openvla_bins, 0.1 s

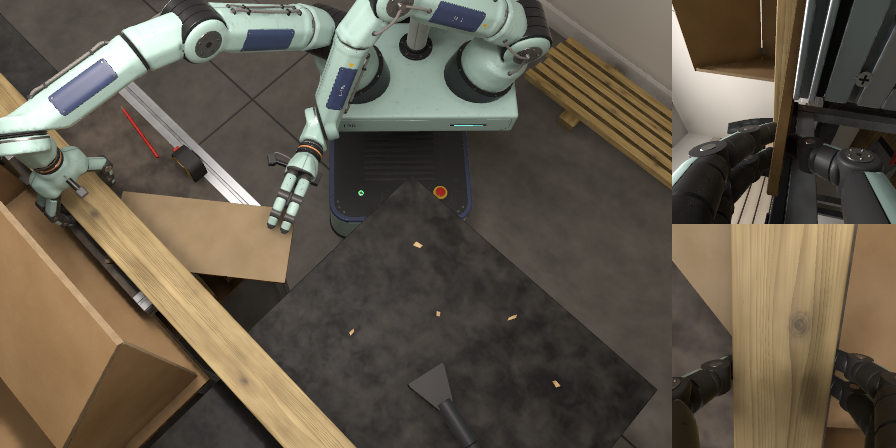R -533 -57 1291, 1 34 94, -71 67 -23, 88, tips 0 -57 177, 15 54 178, -15 54 178. L -123 0 1312, -32 85 -41, -21 36 91, 2, tips 0 11 175, 15 -11 178, -15 -16 179. Camera 2164, -1 -34 -94

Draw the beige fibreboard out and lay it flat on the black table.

128 128 128 128 128 128 124 128 128 128 128 128 128 128 128 128 135 124 126 121 126 121 0 128 129 128 128 128 128 128 128 128
